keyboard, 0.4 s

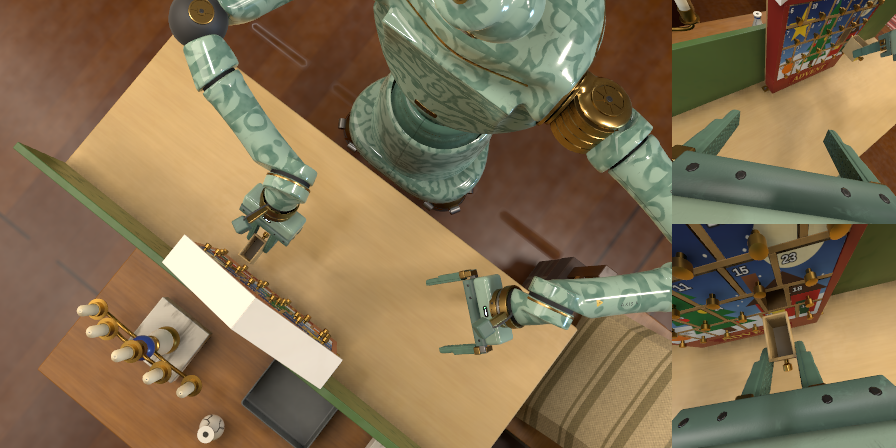R -151 1164 84, -34 84 -42, -79 -1 62, 29. L 183 1085 -56, -70 71 -13, -18 0 98, 110. Base. Camera 1335, 0 100 10, 100 0 0

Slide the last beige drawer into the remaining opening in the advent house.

R> a6 s9 x28
